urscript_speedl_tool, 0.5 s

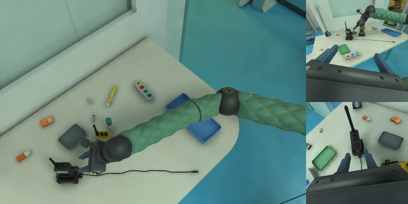R -276 1045 368, -73 68 -2, -3 0 100, 41. L -119 955 -101, -26 24 93, 94 27 20, 110. Camera 1186, -1 85 52, 100 1 0

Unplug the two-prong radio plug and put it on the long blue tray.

speedl(in_tool([-0.012, -0.002, 0.044, -0.01, 0.00, 0.01]), a=5) # right
rq_move(179) # right
speedl(in_tool([0.000, 0.000, 0.000, 0.00, 0.00, 0.00]), a=5) # left
rq_move(0) # left
